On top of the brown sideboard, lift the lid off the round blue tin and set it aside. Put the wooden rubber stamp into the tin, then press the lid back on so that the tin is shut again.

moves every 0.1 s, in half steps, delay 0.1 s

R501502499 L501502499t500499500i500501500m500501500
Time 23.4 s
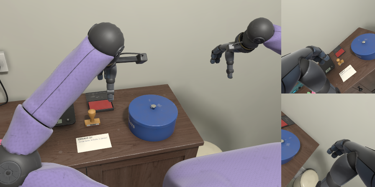C536 R577616454500600501472499596083t517489604i526592607m507592607e655602424 L483604399500600499527499404082t517511604i526408607m507408607e449603330

L506506505t500489501i500512500m500512500
L512514517500502500500
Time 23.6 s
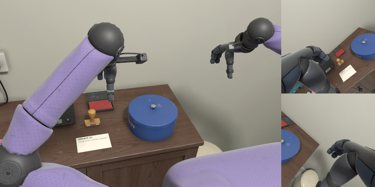C536 R577616454500600501472499596083t517489604i526592607m507592607e655602424 L484604399500600499527499404081t517508605i526411607m507411607e449603330

R501500499 L522528532500506500500t500485501i500511500m500511500
L532542548500508500500t500488500i500511500m500511500
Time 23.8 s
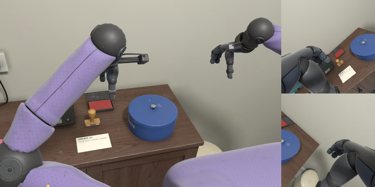C536 R577616454500600501472499596083t517489604i526592607m507592607e655602424 L486607403500600499525499403064t517499606i526420607m507420607e449603333

L539552561501510501500t500493501i500504500m500502500
L542558569501510501500t501481498i500514498m500508499
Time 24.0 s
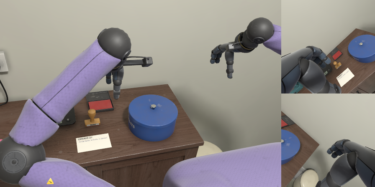C536 R577616454500600501472499596083t517489604i526592607m507592607e655602424 L491614411499600499521499402051t517492606i526425607m507425607e450604337

L544558571500510500500t500496500i500503500m500502500
L544558571501510499500t501483497i500514498m500507499e516502553
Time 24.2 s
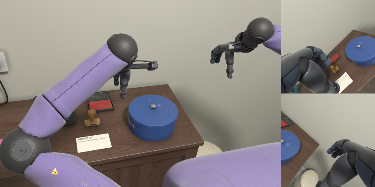C536 R577616454500600501472499596083t517489604i526592607m507592607e655602424 L495619417500600499518499402039t517484605i526429606m507429606e451604344

L545558569501512499500t499507500i500499500m500499500e519502553
L545558569503512500500i500499500m500499500
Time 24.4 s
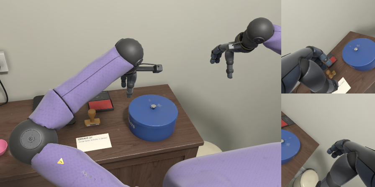C536 R577616454500600501472499596083t517489604i526592607m507592607e655602424 L500625425500600499514499401032t517480605i526432606m507432606e454604349

L544558571501510501500
L544558571500510500500
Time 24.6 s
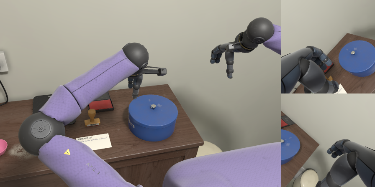C536 R577616454500600501472499596083t517489604i526592607m507592607e655602424 L504632433500600499510499400044t516489605i526430606m507430606e456605356

L544558571501510499500
L542558569503510500500
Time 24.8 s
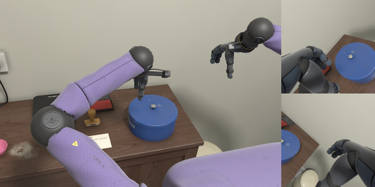C536 R577616454500600501472499596083t517489604i526592607m507592607e655602424 L509638441500600499506499400045t516490605i526429606m507429606e460608363

L542560569503512500500e538518559
L542564566500512500500
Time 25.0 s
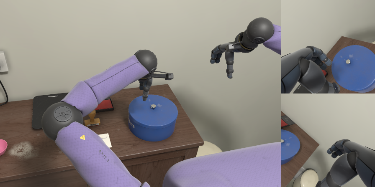C536 R577616454500600501472499596083t517489604i526592607m507592607e655602424 L514645449500600500501500400045t516490605i526429606m507429606e464610370

L536566558501508501500
L532568551
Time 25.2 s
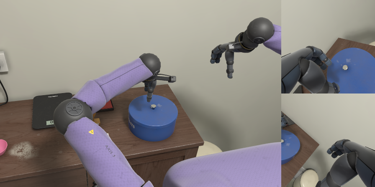C536 R578616454500600501472499596083t517489604i526592607m507592607e655602424 L518652456500600499498499400045t516490605i526429606m507429606e468613376

L524558539
L516540523
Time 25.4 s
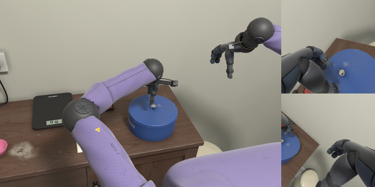C536 R577616454500600501472499596083t517489604i526592607m507592607e655602424 L521659461499600500498500400045t516490605i526429606m507429606e471616380

L509522511
L503510503
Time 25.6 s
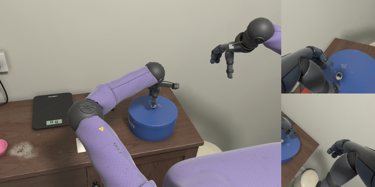C536 R577616454500600501472499596083t517489604i526592607m507592607e655602424 L522661462500600500498500400045t516490605i526429606m507429606e472618381

hold
hold
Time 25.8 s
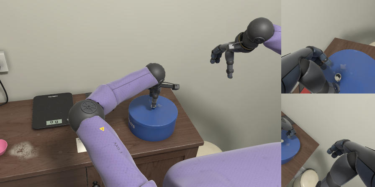C536 R577616454500600501472499596083t517489604i526592607m507592607e655602424 L522662462500600500498500400045t516490605i526429606m507429606e472618381

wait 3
L501500496
hold
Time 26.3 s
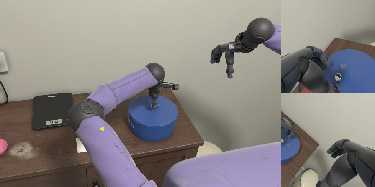C536 R578616454500600501472499596083t517489604i526592607m507592607e655602424 L522662462500600500498500400045t516490605i526429606m507429606e472618381

hold
L500504497t501498500i500501500m500501500
L503516497t501494500i500505500m500505500
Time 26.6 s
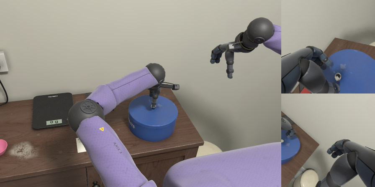C536 R578616454500600501472499596083t517489604i526592607m507592607e655602424 L522662462500600500498500400045t516490605i526430606m507430606e472618381

L507530495
L506536497t500495500i500505500m500505500e502510504
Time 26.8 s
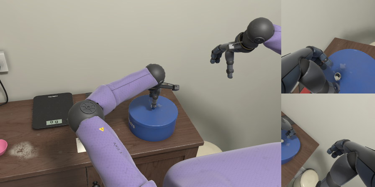C536 R577616454500600501472499596083t517489604i526592607m507592607e655602424 L523664462499600500498500400040t517487605i526432606m507432606e472619382

L503532497t500497500i500502500m500501500
L500524497t501485497i500510497m500505499
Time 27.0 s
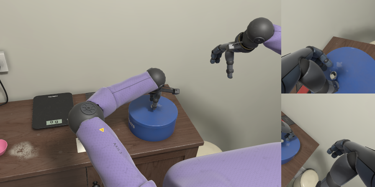C536 R577616454500600501472499596083t517489604i526592607m507592607e655602424 L523668462499600500498500400034t517485605i526435606m507435606e472620382

L500520497t500495500i500504500m500502500
L501512499t501486497i500512497m500506499
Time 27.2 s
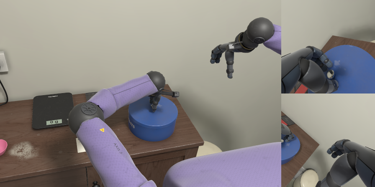C536 R577616454500600501472499596083t517489604i526592607m507592607e655602424 L523670462500600500498500400024t517478604i526438606m507438606e472621382

L501506499t499507501i500498501m500498501
hold
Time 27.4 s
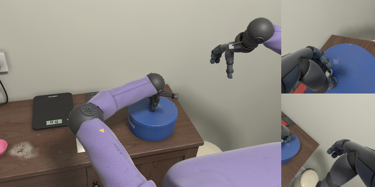C536 R577616454500600501472499596083t517489604i526592607m507592607e655602424 L523671462500600500498500400018t517475604i526441605m507441605e472621382

Lt499511501
Lt499509501
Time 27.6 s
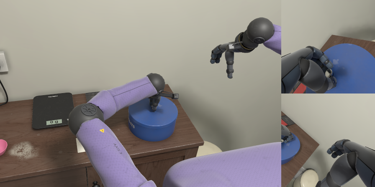C536 R578616454500600501472499596083t517489604i526592607m507592607e655602424 L523671462500600500498500400025t517479605i526438606m507438606e472621382

Lt499508501
L500504497t500497501i500506500m500506500
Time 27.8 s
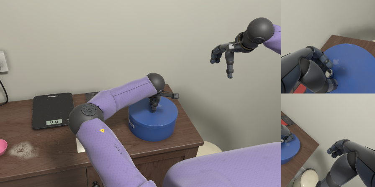C536 R578616454500600501472499596083t517489604i526592607m507592607e655602424 L523671462500600500498500400030t517483605i526437606m507437606e472621382

Lt500489501i500512500m500512500
Lt500488500i500511500m500511500
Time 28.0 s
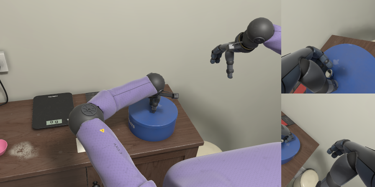C536 R578616454500600501472499596083t517489604i526592607m507592607e655602424 L523671462500600500498500400027t516483606i526440606m507440606e472621382

L499506499500500500500t500490500i500505500m500502500
Lt500492499i500499499m500498499
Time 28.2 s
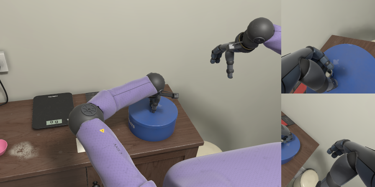C536 R578616454500600501472499596083t517489604i526592607m507592607e655602424 L523670462500600500498500400017t516478607i526445607m507445607e472621382

Lt501492498i500505498m500504499
Lt502484494i500512495m500508497
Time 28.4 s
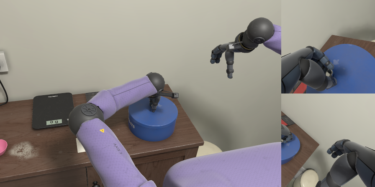C536 R578616454500600501472499596083t517489604i526592607m507592607e655602424 L523670462500600500498500400016t516475606i526444607m507444607e472621382

Lt503476490i500518492m500511496
Lt503476490i500518492m500511496
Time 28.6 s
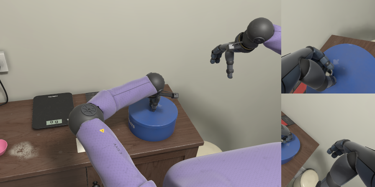C536 R578616454500600501472499596083t517489604i526592607m507592607e655602424 L523671462500600500498500400011t517473605i526447606m507447606e472621382

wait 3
L500500497
L500498497
L500492497
L500486497
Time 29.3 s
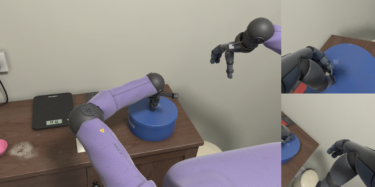C536 R577616454500600501472499596083t517489604i526592607m507592607e655602424 L523671462500600500498500400010t517473605i526447606m507447606e472621382

L501482499
L501480499
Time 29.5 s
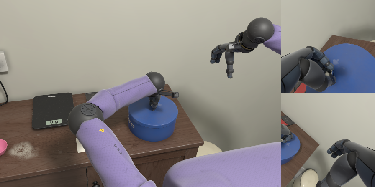C536 R577616454500600501472499596083t517489604i526592607m507592607e655602424 L523669462500600500498500400010t517473605i526447606m507447606e472620382

L501478499
L500480497
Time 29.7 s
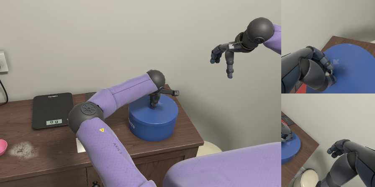C536 R577616454500600501472499596083t517489604i526592607m507592607e655602424 L523667462500600500498500400010t517473605i526447606m507447606e472619382

L500488497
hold
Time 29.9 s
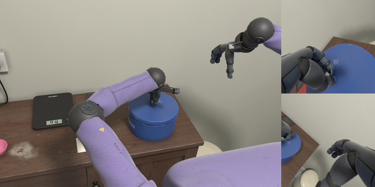C536 R577616454500600501472499596083t517489604i526592607m507592607e655602424 L523665462500600500498500400010t517473605i526447606m507447606e472619381

hold
L486496492
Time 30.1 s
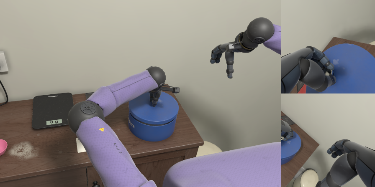C536 R577616454500600501472499596083t517489604i526592607m507592607e655602424 L523664462500600500498500400010t517473605i526447606m507447606e472619381

L468492484
L447488472e462494465
